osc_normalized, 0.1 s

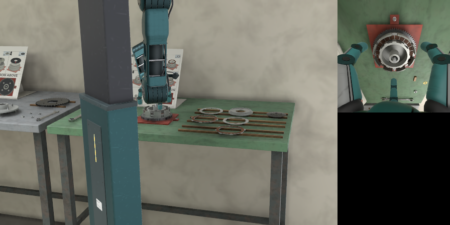R 238 278 927, 0 0 -100, -98 -18 0, 133, tips 0 -74 153, 65 38 153, -66 38 153. Base. Camera -745 -1385 1404, 51 82 -26, 84 -54 -3

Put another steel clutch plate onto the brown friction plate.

[0.126, -0.025, 0.037, 0.001, 0.000, -0.024, -0.75, 0.000, -0.018, 0.002, 0.029, 0.022, 0.007, -0.035, 0.016, 0.007, 0.000, 0.000, 0.000]
